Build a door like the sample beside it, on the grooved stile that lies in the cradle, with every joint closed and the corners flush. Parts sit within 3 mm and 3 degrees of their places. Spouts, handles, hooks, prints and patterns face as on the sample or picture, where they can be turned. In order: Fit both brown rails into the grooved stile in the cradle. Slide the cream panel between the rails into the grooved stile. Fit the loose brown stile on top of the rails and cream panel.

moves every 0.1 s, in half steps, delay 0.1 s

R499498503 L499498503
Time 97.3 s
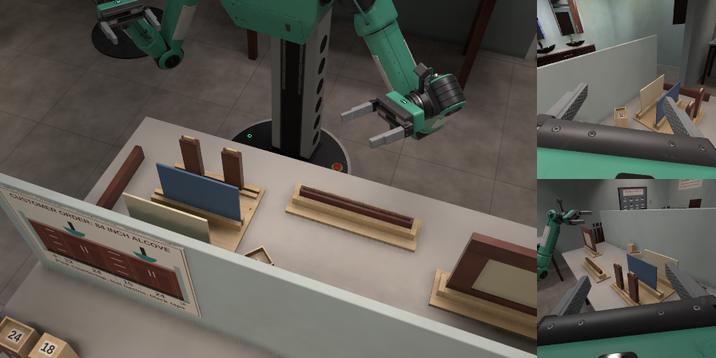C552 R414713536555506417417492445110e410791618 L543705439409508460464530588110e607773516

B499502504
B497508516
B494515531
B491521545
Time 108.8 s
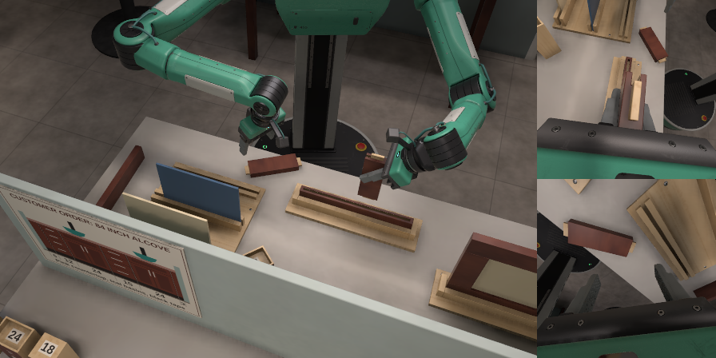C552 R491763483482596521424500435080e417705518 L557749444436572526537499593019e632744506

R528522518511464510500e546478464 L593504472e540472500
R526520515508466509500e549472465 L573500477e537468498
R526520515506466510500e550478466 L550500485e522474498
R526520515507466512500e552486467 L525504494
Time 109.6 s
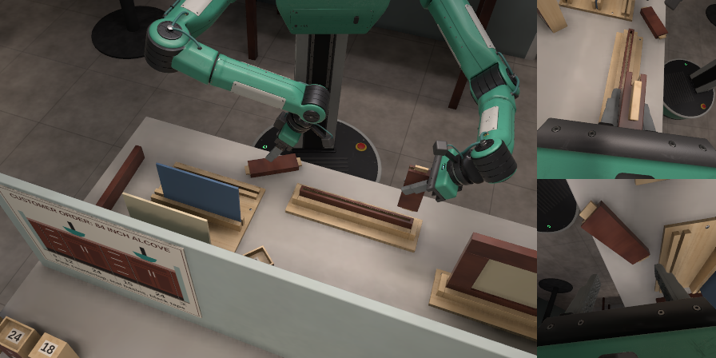C552 R502774490454588515469500405080e439696504 L578752438436572526537499593019e644736507

R526520512503466512500e563488477
R526520512503466512500e563504479 L499498503
R525520510501466513500
R525520510499466513500
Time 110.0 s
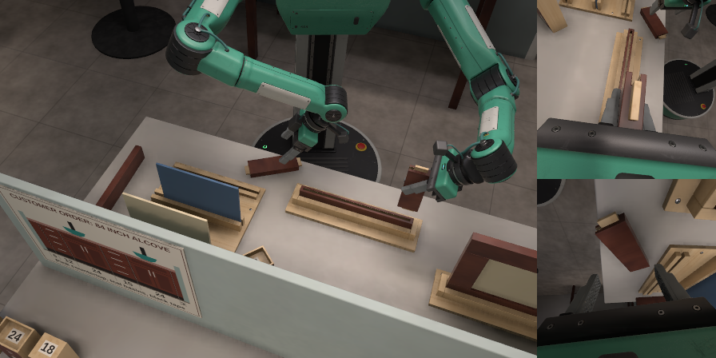C552 R508778492443582503495501400080e454693498 L578751438436572526537499593019e644737507

R524520511499468513500
R520514509499474510500
R513510506499482506500
R507504503499492503500
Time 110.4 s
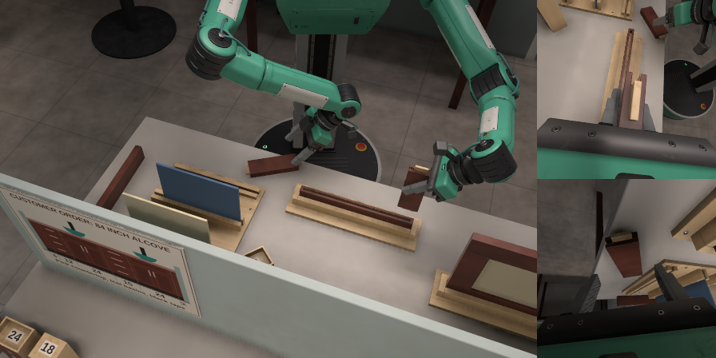C552 R513782493436576489517501402080e465695496 L578752438436572526537499593019e644737507

hold
hold
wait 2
R497498502 L497498502
R495498503 L495498503
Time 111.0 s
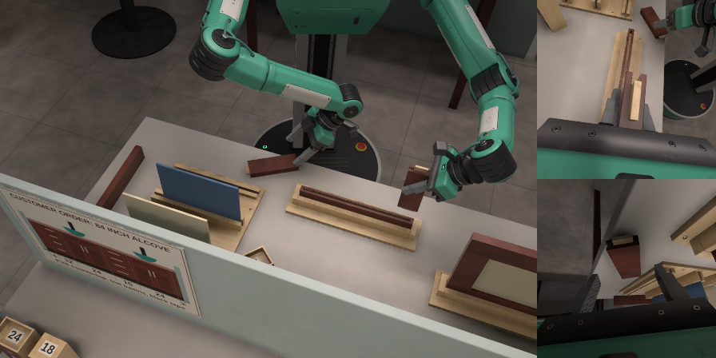C552 R514783493436576488519501402080e467696495 L578751438436572526537499593019e644737507

R495500503
L498496504
hold
hold
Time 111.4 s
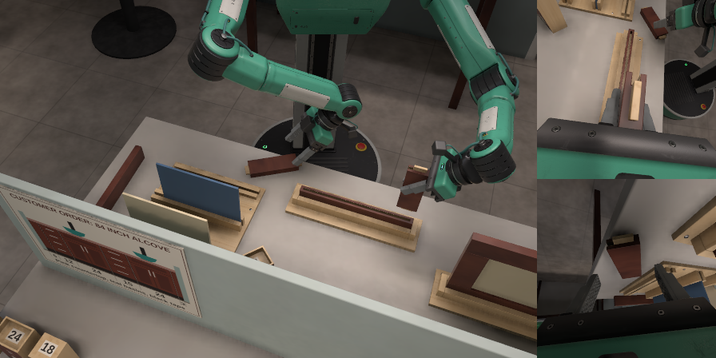C552 R513783494436576488519501402080e467696495 L577751438436572526537499593019e644737507

R486514500
R472532497499500498500
R465540494
R466540495499500498481
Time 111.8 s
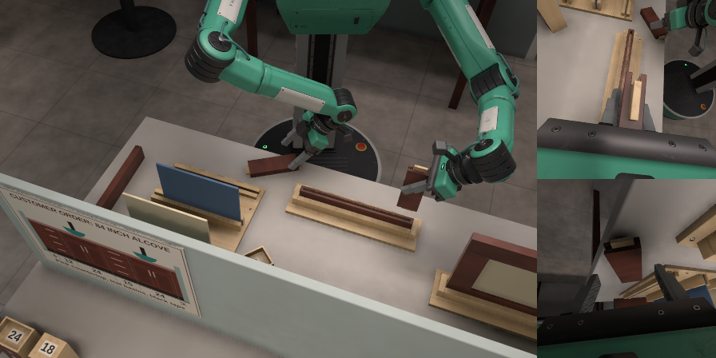C552 R509788493436576488519500402080e465697496 L577751438436572526537499593019e644737507

R473532498
R480522498
R490510499
hold
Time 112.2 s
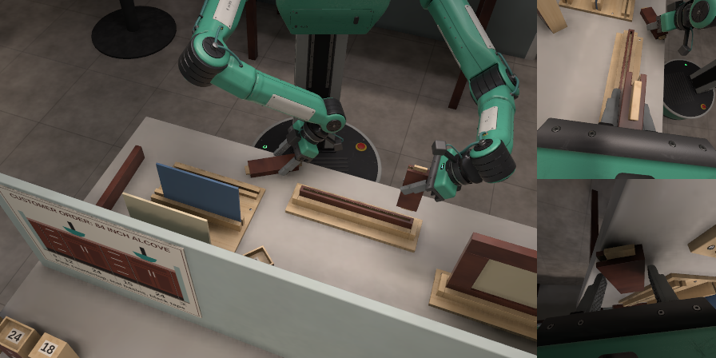C552 R504794491437576488519500402061e461701497 L577751438436572526537499593019e644737507

R499498503
R499498503498500501460
R498500501498500501460
R498500501500500500460
R498500501500500500490
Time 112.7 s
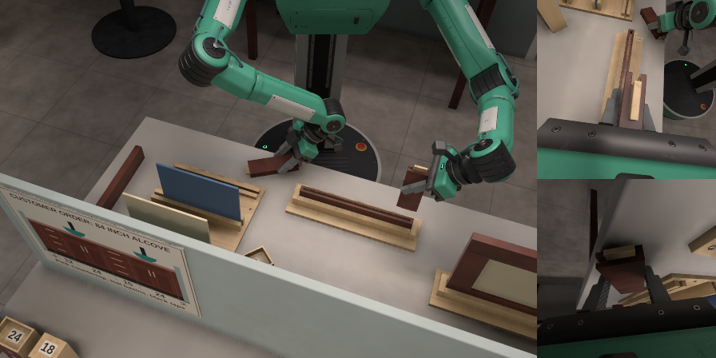C552 R504794491436576487519500402049e461701497 L577751438436572526537499593019e644737507

R499500503500500500490
R499500503500500500490
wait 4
R499480503501508494500
R500460504501516490500
R502450503501522487500
